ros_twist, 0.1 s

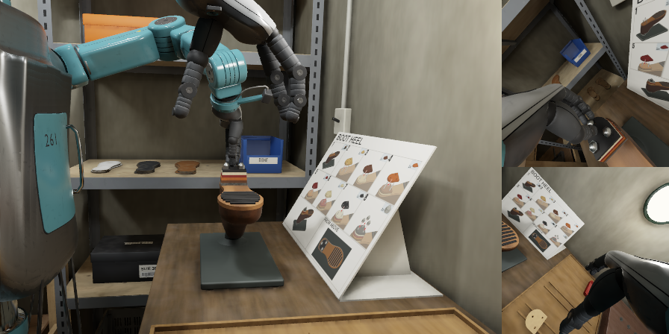R 388 -310 317, 0 0 -100, 100 0 0, 96, tips 15 -12 123, 21 106 124, 4 106 125. L 471 134 202, 0 0 -100, -21 -98 0, 11, tips 15 -31 124, 24 -57 125, 6 -57 125. Base. Camera 307 -702 314, 24 96 -15, 97 -24 2

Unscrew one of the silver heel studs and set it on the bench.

right_twist: {linear: {x: 0.000, y: 0.000, z: 0.000}, angular: {x: 0.00, y: 0.00, z: 0.00}}
right_gripper: {position: 0.096}
right_thumb: {thumb_x: 0.000, thumb_y: 0.000, thumb_z: 0.000}
right_index: {index_x: 0.000, index_y: 0.000, index_z: 0.000}
right_middle: {middle_x: 0.000, middle_y: 0.000, middle_z: 0.000}
left_twist: {linear: {x: -0.004, y: -0.002, z: 0.001}, angular: {x: 0.01, y: -0.01, z: -1.93}}
left_gripper: {position: 0.014}
left_thumb: {thumb_x: -0.001, thumb_y: 0.027, thumb_z: 0.004}
left_index: {index_x: 0.000, index_y: 0.000, index_z: 0.000}
left_middle: {middle_x: 0.000, middle_y: 0.000, middle_z: 0.000}
cmd_vel: {linear: {x: 0.000, y: 0.000}, angular: {z: 0.00}}
